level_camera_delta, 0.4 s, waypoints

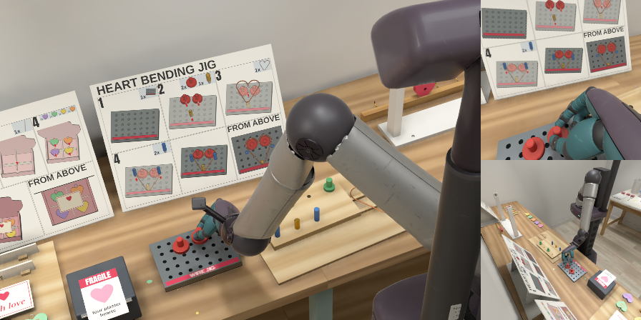R -179 1141 990, -63 76 16, 25 0 97, 4, tips 15 33 124, 16 60 125, 6 44 73, -10 40 65, -21 39 58. Camera 1197, -6 69 72, 100 8 0

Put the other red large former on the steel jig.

R500510500500500500497t500502499i500498500m500500500r500500500l500500500
